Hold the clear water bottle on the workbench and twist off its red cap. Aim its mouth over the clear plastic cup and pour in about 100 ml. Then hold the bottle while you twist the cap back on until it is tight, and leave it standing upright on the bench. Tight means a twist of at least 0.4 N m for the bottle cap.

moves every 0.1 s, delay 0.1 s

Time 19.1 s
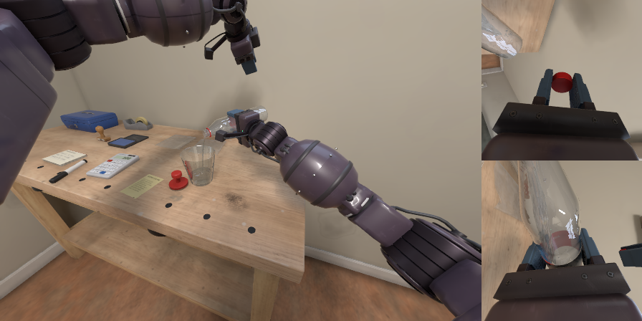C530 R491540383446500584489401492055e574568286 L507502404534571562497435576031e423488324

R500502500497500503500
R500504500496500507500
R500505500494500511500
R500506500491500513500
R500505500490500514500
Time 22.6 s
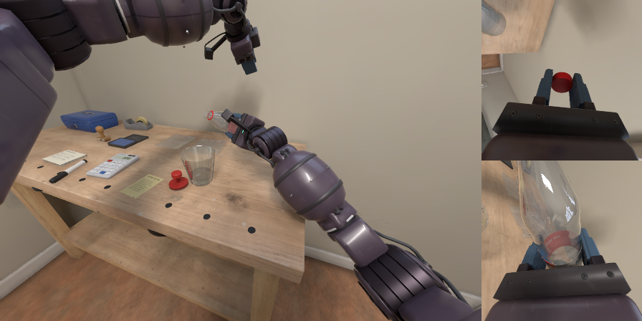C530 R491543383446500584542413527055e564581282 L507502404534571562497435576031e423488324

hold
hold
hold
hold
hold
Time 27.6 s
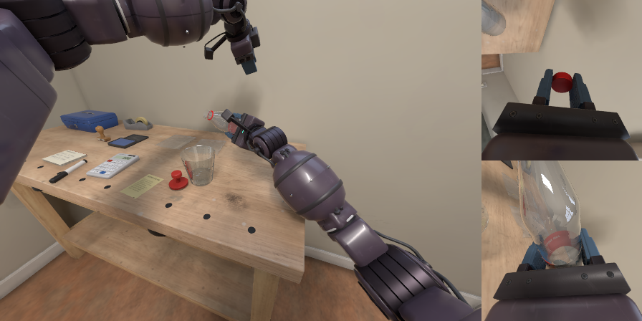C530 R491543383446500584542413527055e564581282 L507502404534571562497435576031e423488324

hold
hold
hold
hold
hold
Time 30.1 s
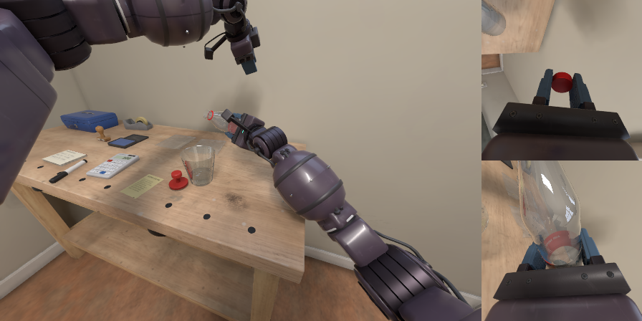C530 R491543383446500584542413527055e564581282 L507502404534571562497435576031e423488324

R502500500499500501500
R503500500497499504500
R506501499495499507500
R509501499493499509500
R511501499491498512500
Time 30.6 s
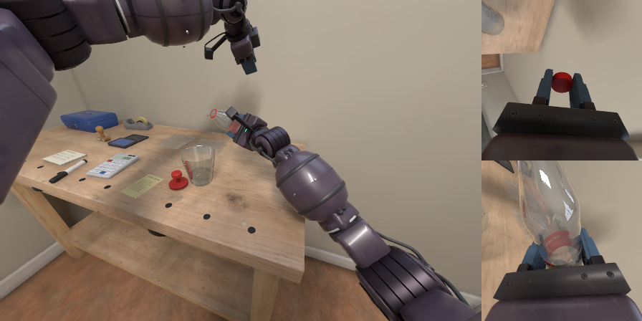C530 R493543383445501583548419533055e564581281 L507502404534571562497435576031e423488324

R512501499490498514500
R513502499490498514500 L501501497498500501500
R512502499490498514500 L503504495496499502500
R513501499489498514500 L505506491492498503500
R512501498489498514500 L506509486488497505500
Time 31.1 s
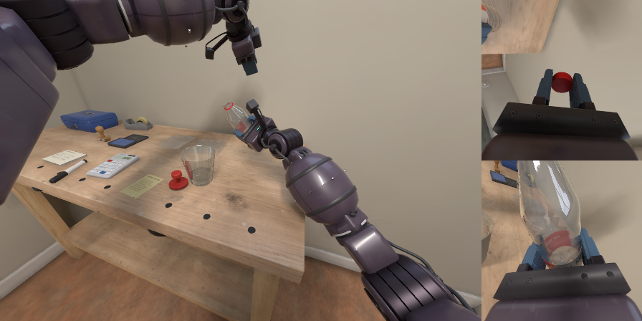C530 R500544382441502580565441549055e566584279 L508503402532574559498438579031e424488324

R513501498490498514500 L508511482486497506500
R513502499490498514500 L510513481484496507500
R513501499489497514500 L510514480483496507500
R512501499489497514500 L509513480483496507500
R512501499490498514500 L508512480483496507500
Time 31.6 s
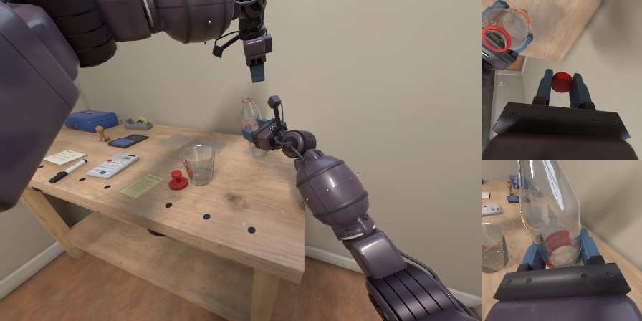C530 R507545382436501577574472561055e568586277 L512510392519591538497462593031e434487325

R512502499490499513500 L509512480483496507500
R512507499491498511500 L510513480484496507500
R511510499493498509500 L509513481484496507500
R509515499496499506500 L507514483486497506500
R506517499498500503500 L506515487489498505500
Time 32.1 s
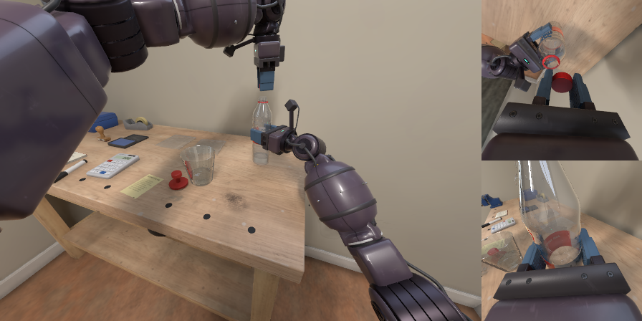C530 R514549381433500575575499567055e569591274 L517517381503600507492493599031e448490326

R503516500 L503515492493498503500
R502512500 L502514496496499501500
R501508500500500500500 L500511498
R500504500 L500508499
hold
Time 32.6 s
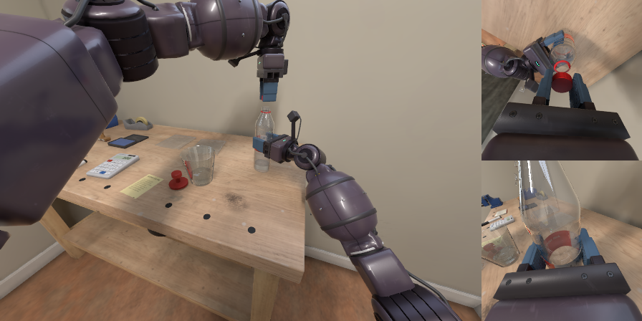C530 R515555381434499575575500566055e570593272 L518524379500600500490500600031e449493327

hold
hold
hold
hold
hold
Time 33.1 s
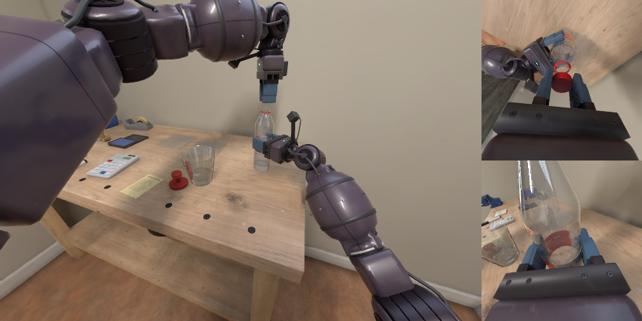C530 R515555381434499575575500566055e570593272 L518524379501600500490500600031e449493327

hold
hold
hold
hold
hold
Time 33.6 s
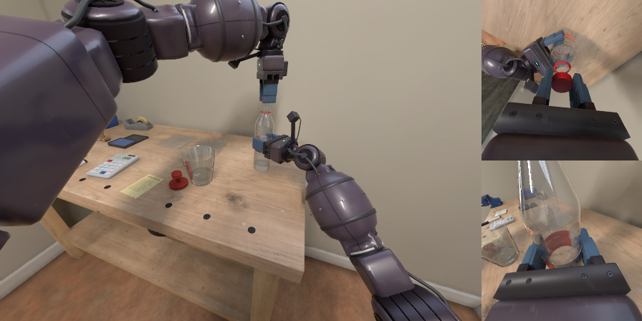C530 R515555381434499575575500566055e570593272 L518524379500600500490500600031e449493327

hold
hold
hold
L500502501
L499505501
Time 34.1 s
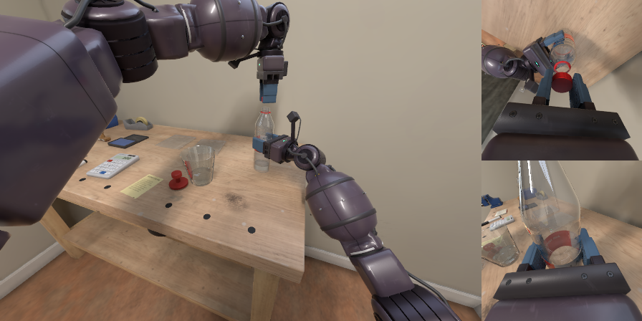C530 R515555381434499575575500566055e570593272 L518525379501600500490500600031e449493328

L498508500
L498509500
L499509501
L500508501
L500506500
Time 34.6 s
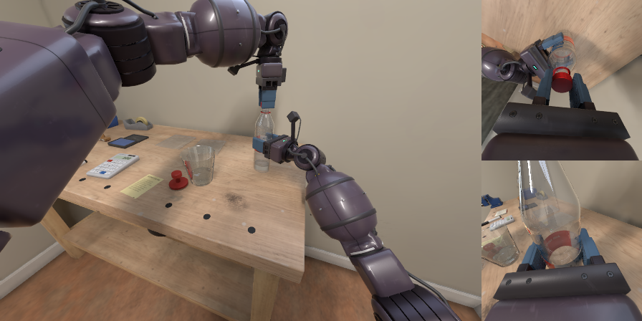C530 R515555381434499575575500566055e570593272 L517528379501600500490500600031e448494328

L499507500500501500500
L499507501500511500500
L499507501501524500500
L500508502501539500500e499503501
L499507502501550499500
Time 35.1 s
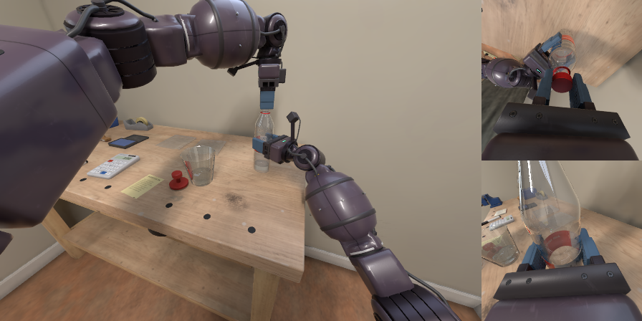C530 R515555381434500575575500566054e570593272 L517530379500600500524500597031e448496329

L499501501501555498500
L500501501501556498500
L500501501501556497500
L500501501501556497500
L500501501501556497500
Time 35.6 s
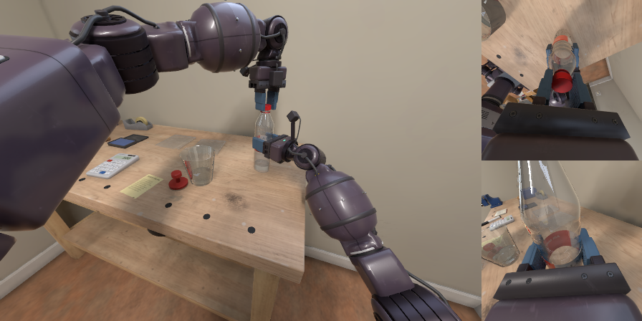C530 R515555381434500575575500566055e570593272 L517530379499600500596501529031e447498330

L501501501500556497500
L501501501500556497500e499503501
R500500499 L501501501500556496500
L501501500499556496500
L501501500499556497500
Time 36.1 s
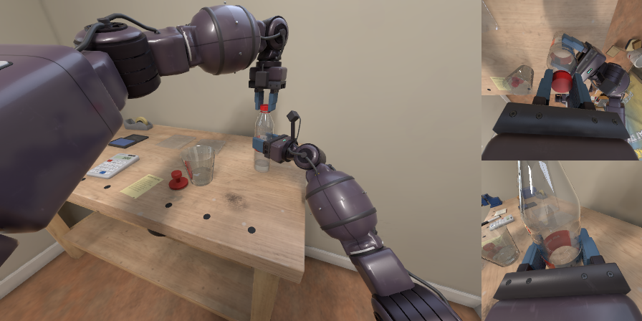C530 R515555381434501575575500566055e570593272 L517530379498600501573502432031e447500331

L501501500499556497500
L501501500499555497500
L500501500498555497500
L500501500498555498500e500503501
L500501500498550498500
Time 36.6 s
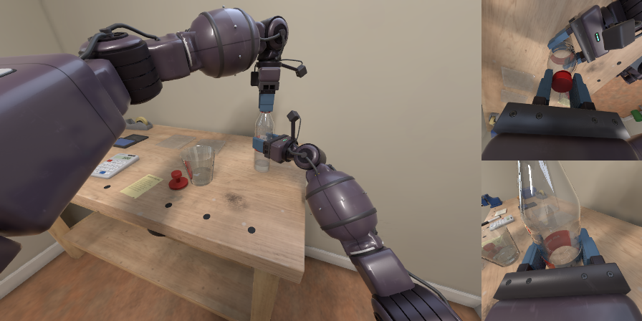C530 R515555381434501575575501566055e570593272 L517530379499600502478502402031e447502331

L500501499498543499500
L500501500498536499500
L500501500498530499500
L500501500498524500500
L500501499498519500500
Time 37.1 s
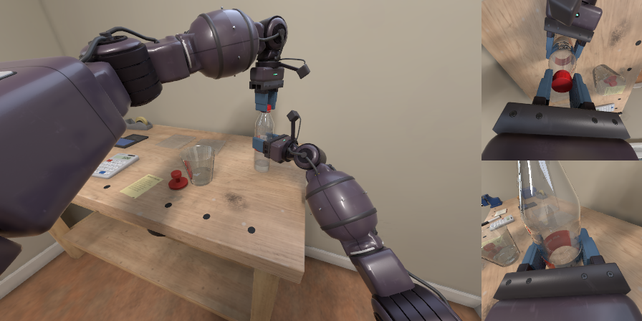C530 R515555381434501575575501566055e570593272 L517530379500600502424501435031e446504332

L500501499498516500500
L499501500498516500500
L499501500498516500500
L500501500498516500500
L500501500498516500500
